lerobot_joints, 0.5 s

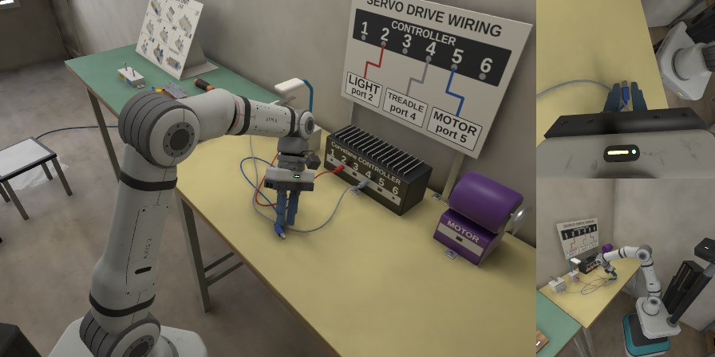R joints 30 20 99 -17 92 111, 376 -259 45, -58 0 -82, -56 73 39, 18. Torso joints 264. Base. Camera -245 -354 681, 76 17 -63, 20 -98 -1
{"j1.pos": 30.2, "j2.pos": 20.0, "j3.pos": 99.4, "j4.pos": -17.0, "j5.pos": 91.7, "j6.pos": 111.2, "grip.pos": 17, "t1.pos": 263.8, "forward.pos": 0.0, "left.pos": 0.0, "turn_left.pos": 0.0}

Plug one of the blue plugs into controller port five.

{"j1.pos": 29.0, "j2.pos": 9.8, "j3.pos": 112.9, "j4.pos": -19.6, "j5.pos": 71.3, "j6.pos": 121.3, "grip.pos": 17, "t1.pos": 263.7, "forward.pos": -0.1, "left.pos": 0.0, "turn_left.pos": 0.0}
